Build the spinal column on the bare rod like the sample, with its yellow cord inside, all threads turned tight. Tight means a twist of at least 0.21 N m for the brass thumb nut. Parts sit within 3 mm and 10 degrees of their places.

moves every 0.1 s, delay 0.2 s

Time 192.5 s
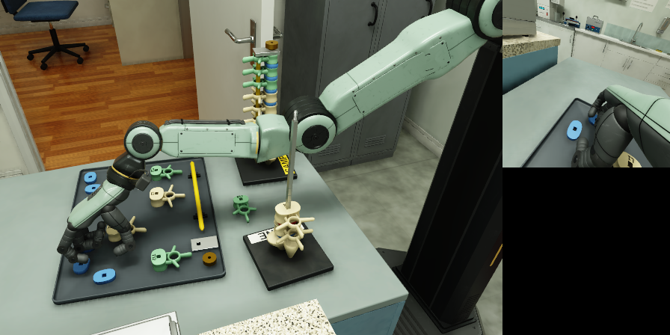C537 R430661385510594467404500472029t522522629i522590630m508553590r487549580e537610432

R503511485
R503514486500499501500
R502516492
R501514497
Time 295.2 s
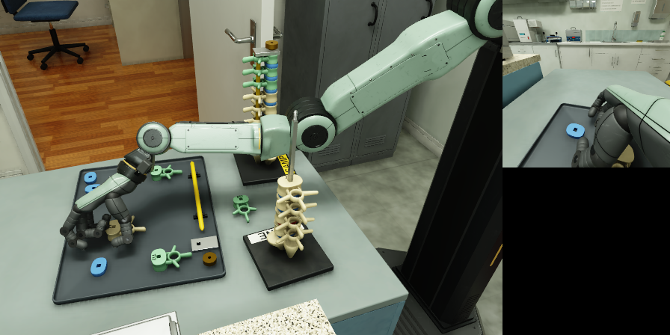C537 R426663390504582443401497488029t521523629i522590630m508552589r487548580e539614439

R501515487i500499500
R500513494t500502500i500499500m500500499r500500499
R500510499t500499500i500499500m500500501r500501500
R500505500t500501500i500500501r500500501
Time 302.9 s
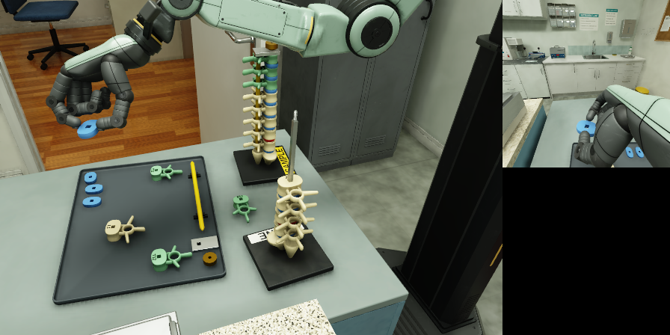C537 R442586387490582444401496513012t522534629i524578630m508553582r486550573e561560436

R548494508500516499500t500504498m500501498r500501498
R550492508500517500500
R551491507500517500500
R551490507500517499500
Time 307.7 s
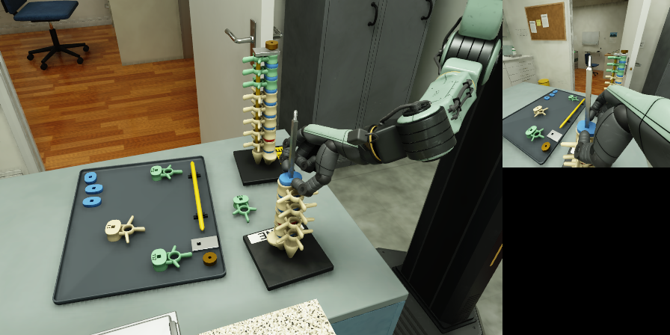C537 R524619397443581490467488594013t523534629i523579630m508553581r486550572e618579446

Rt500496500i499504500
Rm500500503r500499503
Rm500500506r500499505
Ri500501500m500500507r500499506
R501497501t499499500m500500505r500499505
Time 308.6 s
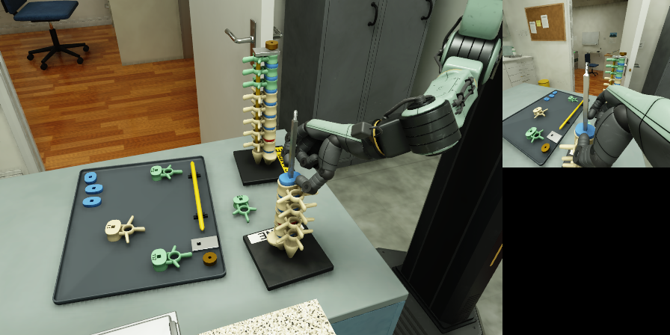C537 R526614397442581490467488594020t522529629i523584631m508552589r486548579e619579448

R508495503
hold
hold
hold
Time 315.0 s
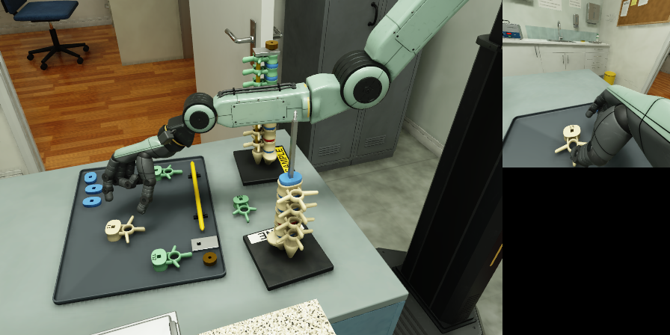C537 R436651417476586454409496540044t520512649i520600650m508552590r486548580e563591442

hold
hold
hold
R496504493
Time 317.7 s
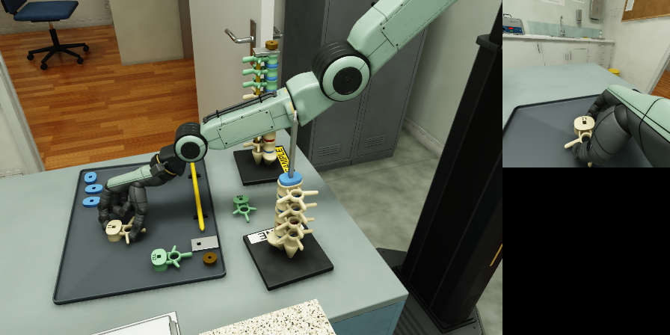C537 R431664410478586454408497539033t520519649i520591650m508552586r486548576e551582438

R503477499500501501500m500500496r500501497
R509479498500505500500m500500496r500501497
R520488495500510500500
R528495494500513500500m500500497r500501497
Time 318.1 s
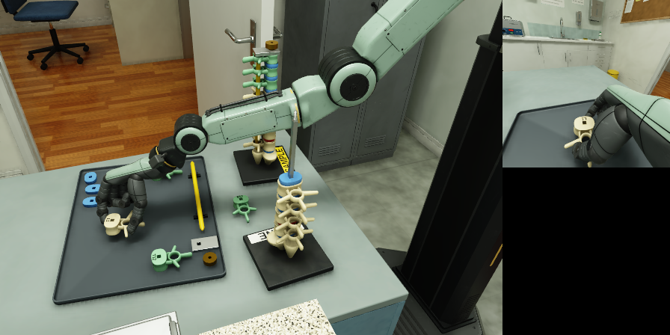C537 R432657410477586454408496539033t520520649i520590650m508553582r486549573e556586439

R530498493500514500500m500501497r500501497
R526500494500512500500
R519503496500509500500m500501498r500501498
R511503497500506500500
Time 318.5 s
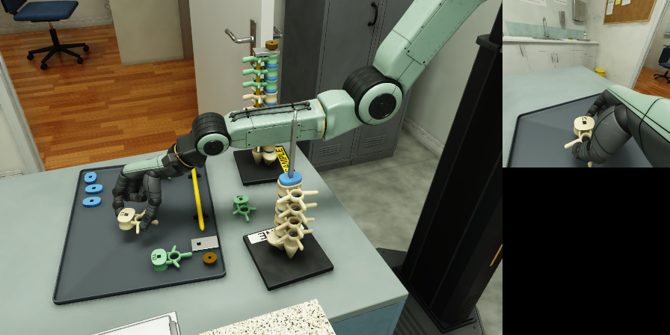C537 R442653408469586459417497556033t520519649i520590650m508553578r486550569e570596436

R505503498
hold
hold
hold
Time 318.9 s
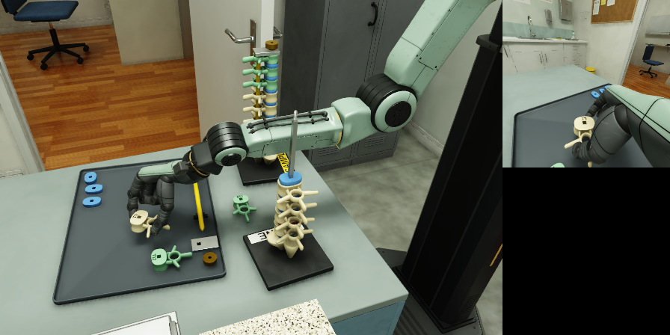C537 R448654407465586462423496563033t520519649i520590650m508554576r486551567e576598435

R500509500
R500518500
R500519500
R500515500
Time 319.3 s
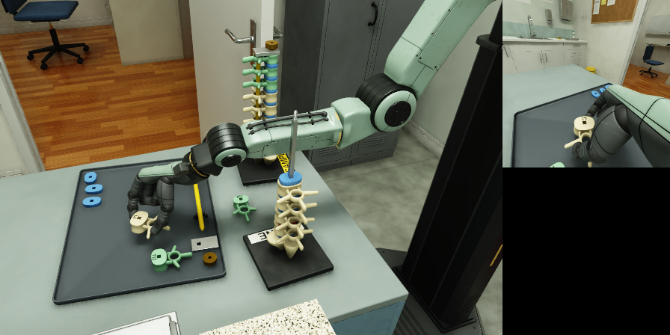C537 R448657407465586462422497563033t520519649i520590650m508554576r486551567e575598435

R500511501
R501508500
R501504500
hold
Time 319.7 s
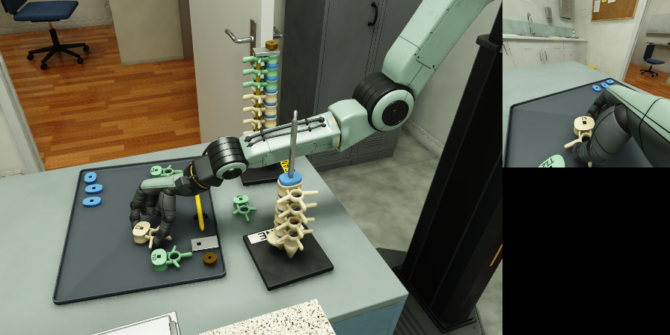C537 R448663407465586462422497563033t520519649i520590650m508554576r486551567e574597435

hold
hold
Rt501512498i501489498
Rt500504500i500496500
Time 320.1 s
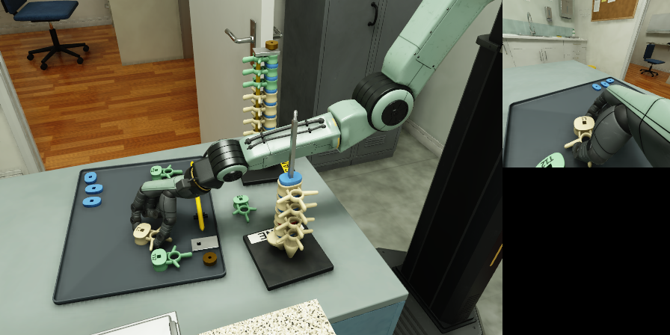C537 R448664407465586462422496563033t520520649i520590650m508554576r486551567e574597435

Rt500499500i500501500
hold
Rt500499500i500501500
Rt500499500
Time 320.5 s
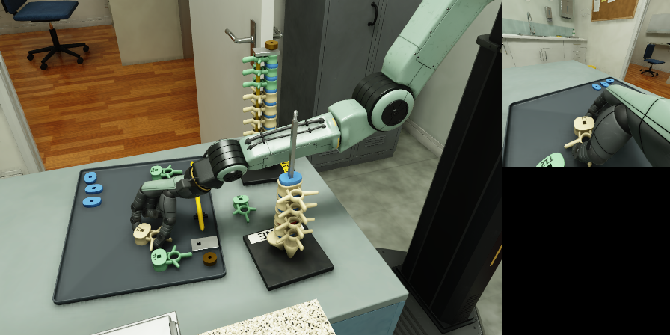C537 R448664407465586462423497563036t520518649i519592650m508554576r486551567e574597435

Rt500497500i500502500
Rt500493500i501507500m500499504r500499504
Rt500492500i501508500m500499507r500497507
Rt500494500i500506500m500500507r500498509
Ri499502500m500500507r500499507
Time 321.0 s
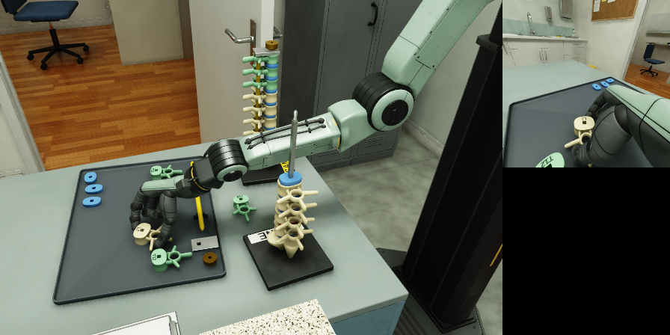C537 R448664407465586462423497563044t520512649i520598650m508553579r486550571e574597435

Rt499500500m500500507r500500505
R500499500t500501500r500500503
R500493500t499502500r500500502
R500488500t500502500m500500501
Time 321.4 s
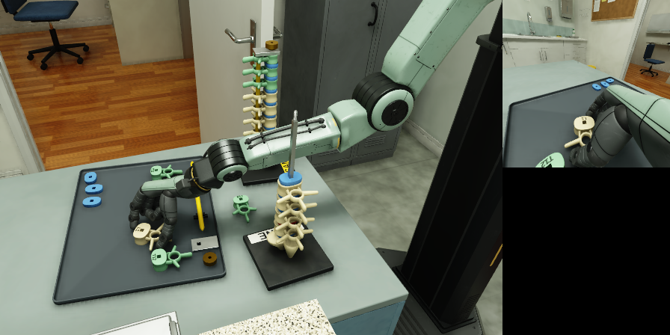C537 R448664407465586462422497563047t520510649i519600650m508553588r486549578e574597435

R500486500m500500501
R500488500
hold
R499498500
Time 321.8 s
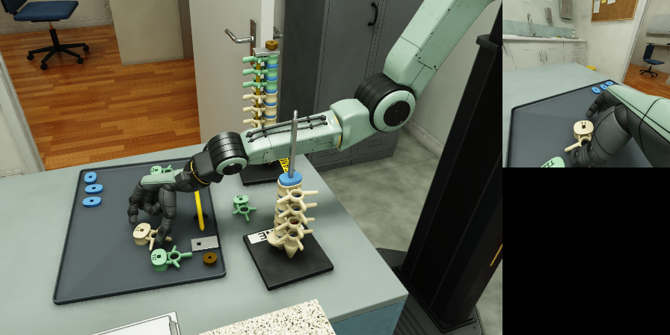C537 R448659407465586462423497563046t520511649i519600650m508553589r486549579e575598435

hold
hold
R500499500500496499500
R499498501501492499500
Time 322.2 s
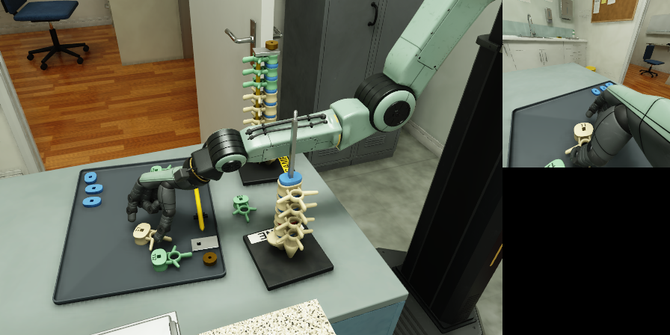C537 R448658407465586462423497563046t520511649i519600650m508553589r486549579e575598435

R499497502502489499500
R499496502503486498500
R498495502503484498500
R498495501503483499500
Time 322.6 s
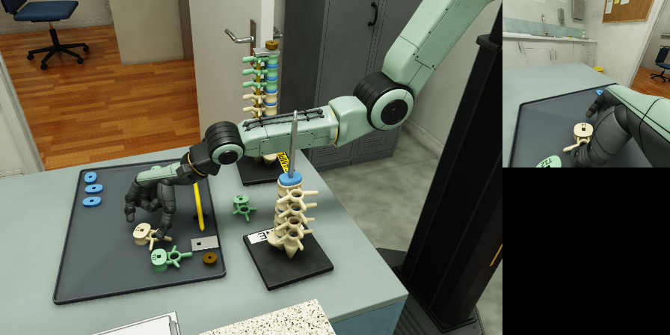C537 R448657407474588460413497549046t520511649i519600650m508553589r486549579e574598437

R499496502503483499500
R499495502503484499500
R498495503503484499500
R498495503503483499500
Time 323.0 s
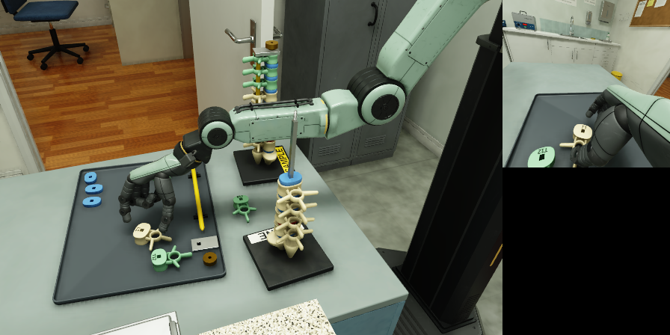C537 R448655408486590459403496525046t520511649i519600650m508553589r486549579e571596440

R498495504503483499500
R497494505503483500500
R497495504503483500500
R497495505502484500500
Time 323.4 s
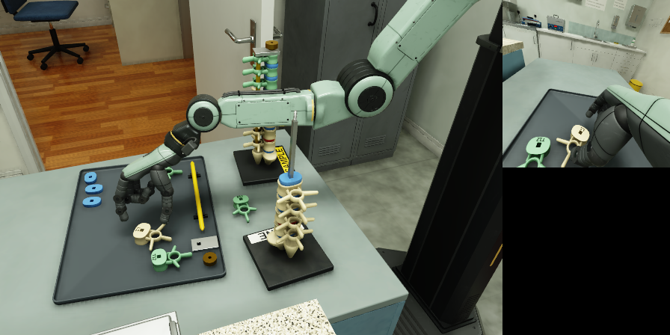C537 R447653409496592461400497503046t520511649i519600650m508553589r486549579e566594442

R497495505502484500500
R498495505502486501500
R498496504502489501500
R499497503501493500500
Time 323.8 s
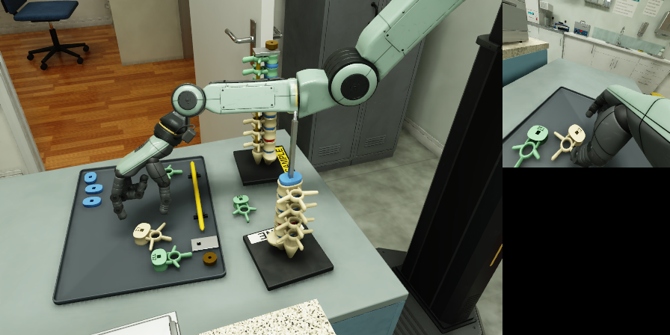C537 R446651412505594465403496475046t520511649i519600650m508553589r486549579e556587446

R500498501501496500500
hold
hold
hold
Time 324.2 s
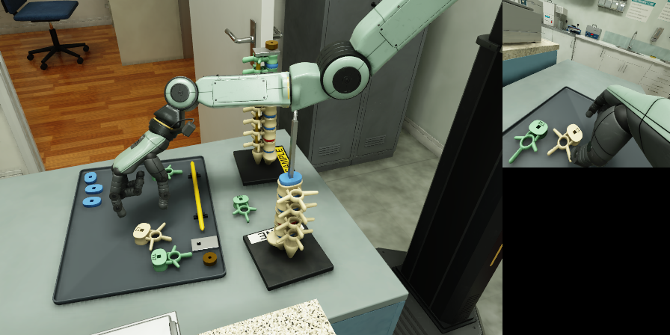C537 R446650413507594467405496468046t520511649i519600650m508553589r486549579e554585447

hold
R502506494
R503512488500501499500
R504518488
R503521491
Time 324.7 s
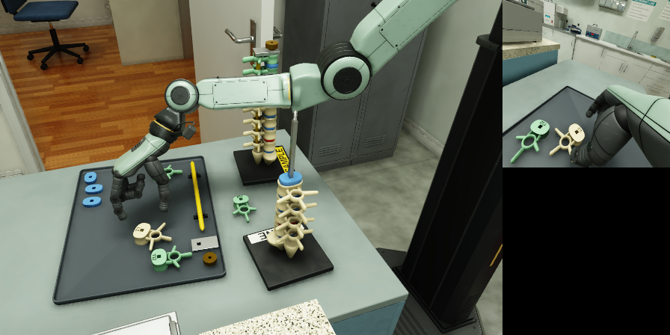C537 R447652411508594467405497468046t520511649i519600650m508553589r486549579e554585446

R502521495
R500518499
R499513500
R500508500
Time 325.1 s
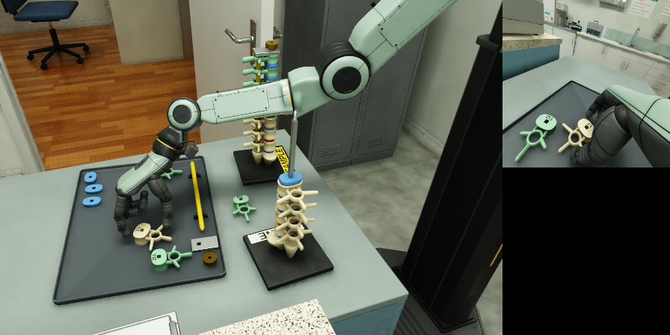C537 R448662407508594467405497469046t520512649i519600650m508553589r486549579e552583444

R500504500
R500501500
hold
hold
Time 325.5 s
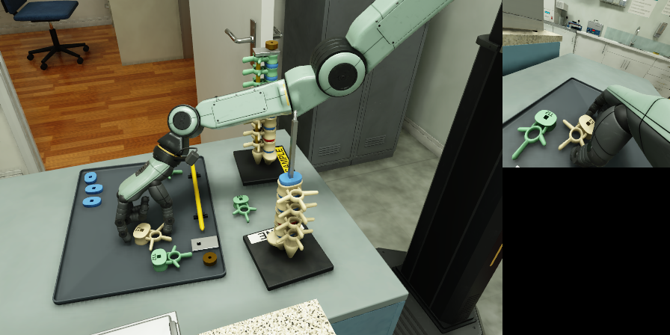C537 R448664407508594467405497469046t520512649i519600650m508553589r486549579e550582444

Rt500502500i500499500
Rt500505500i500495500
hold
Rt500505500i500495500
Rt500504500i500495500
Rt499504500i500495500
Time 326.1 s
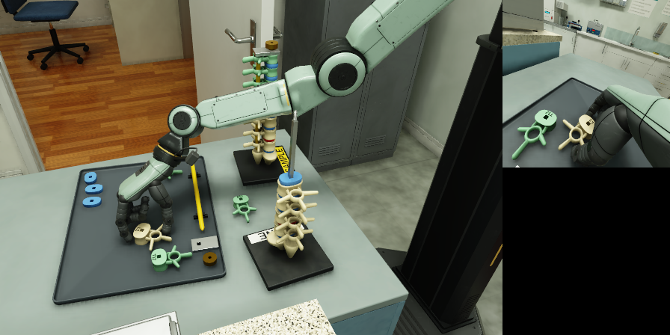C537 R448664407508594467405497469040t520515649i519597650m508553589r486549579e551582444

Rt499504500i500495500
Rt500501500i501497500
Rt501507499i501492499m500500498r500500498
Rt501513498i502486498m500500496r500500496
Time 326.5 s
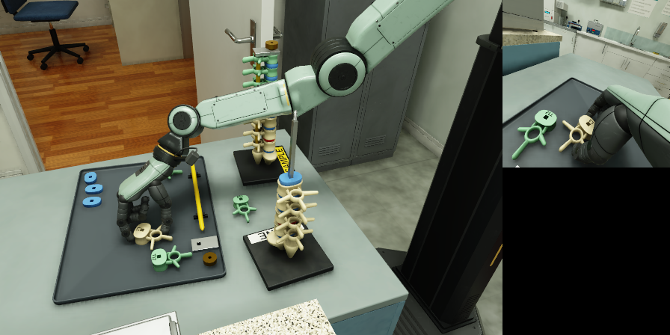C537 R448664407508594467405497469036t519518649i519593650m508553589r486549579e551582444

R500499500t501516498i501485498
R500492500t501517498i502484498m500500496r500500497
R500484500m500500496r500500497
R500480500i502484497m500500496r500500497
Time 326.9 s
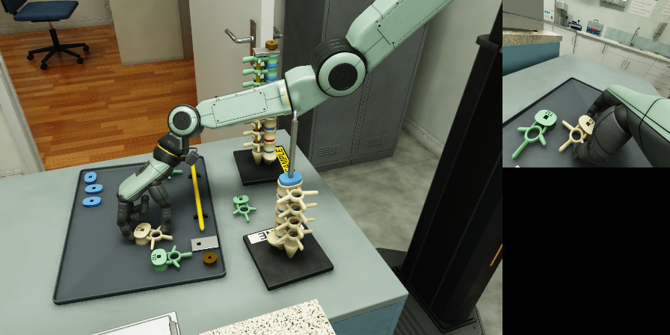C537 R448664407508594467405497469033t520519649i520591650m508553586r486549576e551582444

R500480500m500500496r500501497
R500488500m500500496r500501497
hold
R500500500m500500497r500501497
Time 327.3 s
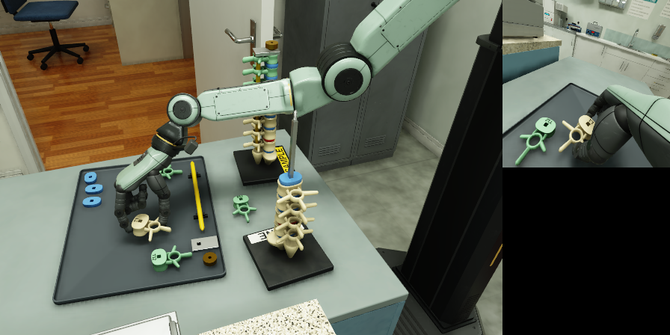C537 R447656407508594467405497469033t520519649i519591650m508553581r486549572e554585444

hold
Rm500501497r500501498
hold
R500498500
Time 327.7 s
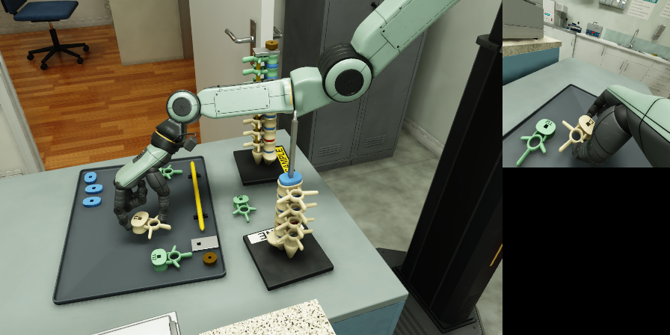C537 R448655407508594467405497469033t520519649i519591650m508553578r486550569e554585444

R500493500e501493500
R500486500e500485500
R500479500e501481500
R501475500e502482500
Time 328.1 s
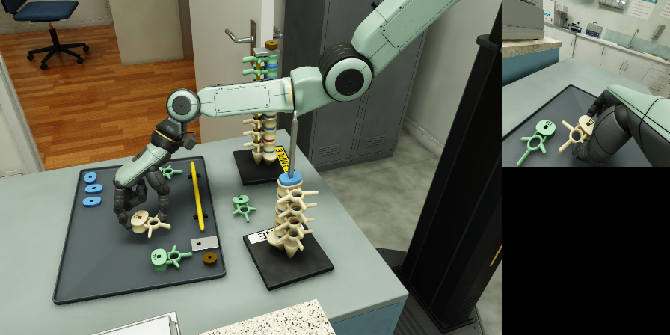C537 R448654407508594467405497469034t520519649i519591650m508554576r486551568e554585444

R501477500e501481500
R500479500e500480500
R499480500e500480500
R499480500e500481500
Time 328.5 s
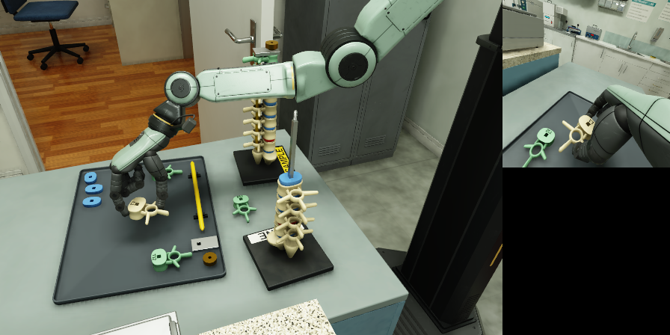C537 R448644407508594467405497469034t520519649i519591650m508554576r486551568e555576444

R500483500e500481500
R500482500e500481500
R500481500e500481500
R500482500e500481500
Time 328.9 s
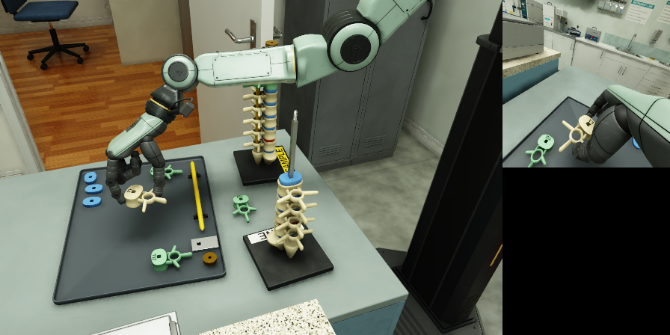C537 R448635407508594467405497469034t520519649i519591650m508554576r486551568e555568444

R500483500e500481500
R500486500e499480500
R501493500e499486500
hold
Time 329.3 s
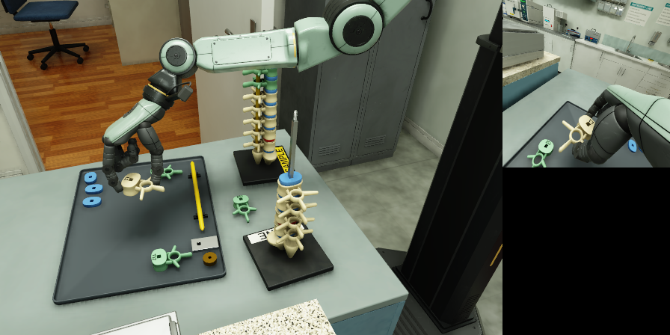C537 R447626407508594467405497469034t520519649i519591650m508554576r486551568e554557444

R500500500
hold
hold
R509494500500503500500
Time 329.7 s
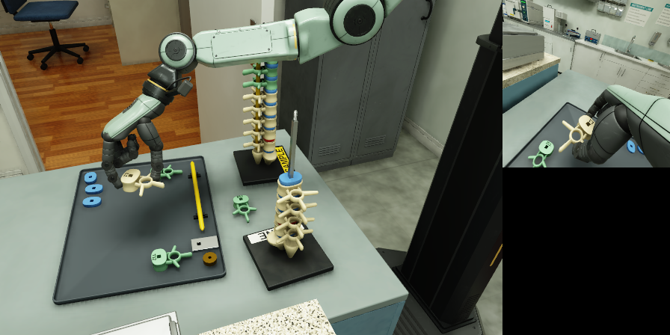C537 R448626407508594467405497469034t520519649i519591650m508554576r486551568e554555444

R517488500500507500500
R523484500500508500500
R525481500499509500500
R525481501499509500500
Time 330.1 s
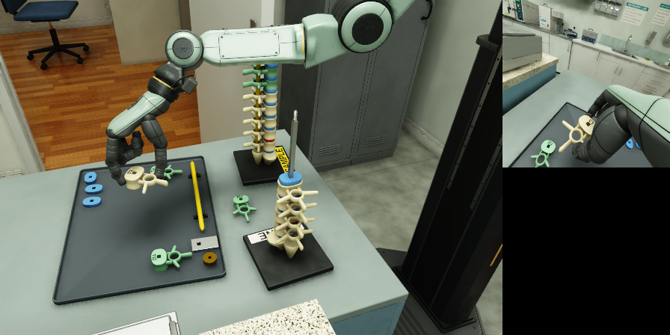C537 R452622407506594467403497476034t520519649i519591650m508554576r486551568e565563444

R526479501500509500500
R528475500500510500500
R531472500500510499500
R534468500500511499500
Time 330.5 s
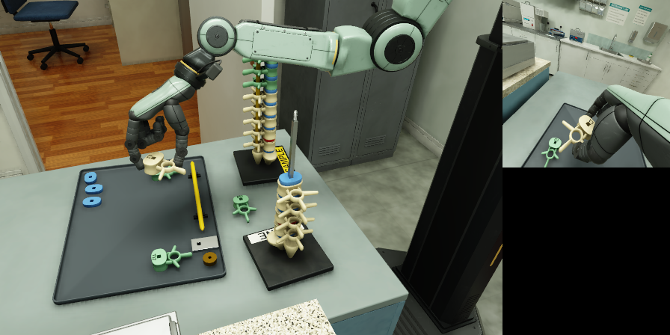C537 R464613408500594466401496490034t520519649i519591650m508554576r486551568e581571443

R535465500500512499500
R536464500500512499500
R536464500500512499500
R537464499500512499500
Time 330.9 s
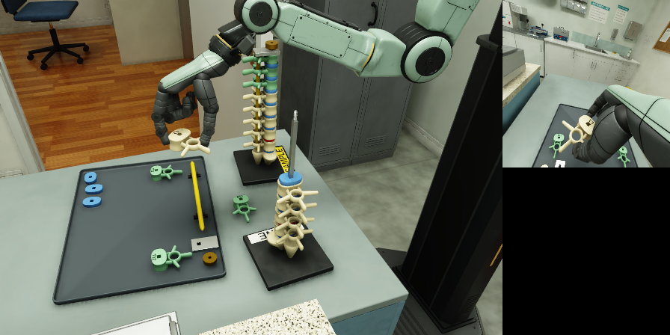C537 R478598408493594466400496509034t520519649i519591650m508554576r486551568e594575443

R538464499500513499500
R540466498500514499500
R542469498500514499500
R545474498500515499500
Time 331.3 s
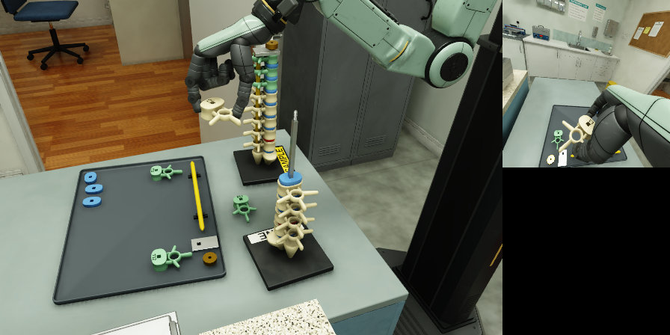C537 R495582408486594468404496529034t520519649i519591650m508554576r486551568e604577442

R547480497500516498500t503517498r500501499
R548490497501515498500
R546499497501513499500
R536505498500510499500
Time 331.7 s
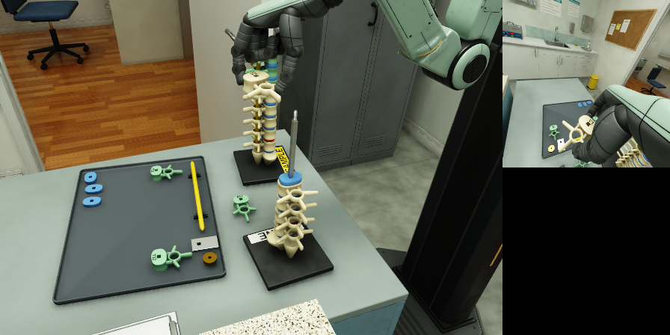C537 R513572408480594471413496549034t520519649i519591650m508554576r486551568e610578443

R524507499500507499500t500517497
R512506500
hold
hold
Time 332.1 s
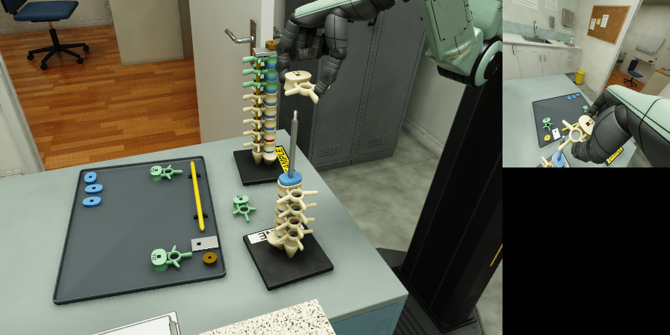C537 R529573407475594475422496562034t521519649i519590650m508554576r486552567e619579447

R499500499500500499500
hold
R500500499
R499501493
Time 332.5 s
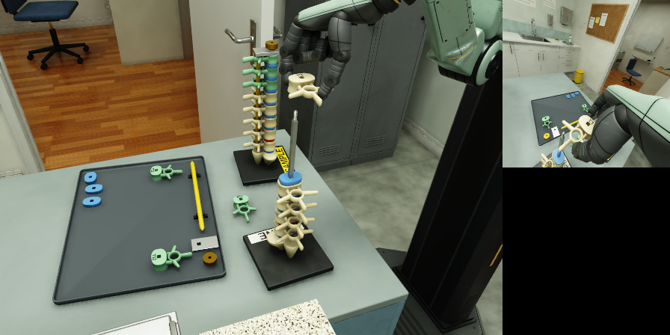C537 R529573407476594475422497563034t520519649i519591650m508554576r486552567e619579447

R497501486
R495502481500499500500
R494503478
R495502481
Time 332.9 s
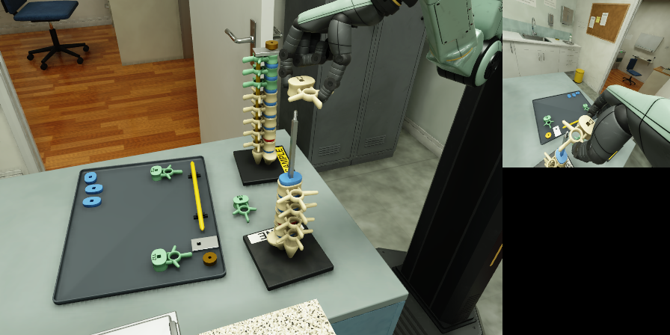C537 R529574404476594475422497563034t520519649i519591650m508554576r486552567e617579446

R497501485
R499504493
R500508498
R500511500
